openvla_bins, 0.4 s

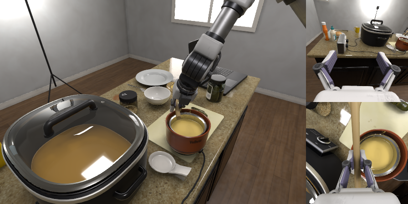R 86 23 682, -17 56 81, 98 16 10, 13. L 97 396 -29, -73 -32 61, 68 -47 57, 96. Camera 587, -1 -83 -55

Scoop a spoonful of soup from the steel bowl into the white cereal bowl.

107 115 175 129 125 127 0 128 128 128 128 128 128 255
